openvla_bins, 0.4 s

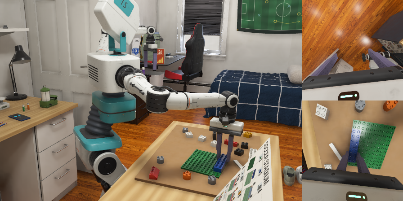R 309 243 1220, -1 96 28, -88 -14 45, 30. L -8 -247 2085, -1 96 28, 47 25 -85, 128. Base. Camera 610, 1 -96 -28

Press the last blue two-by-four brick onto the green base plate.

128 135 130 128 128 128 1 128 128 128 128 128 128 255 128 128 128
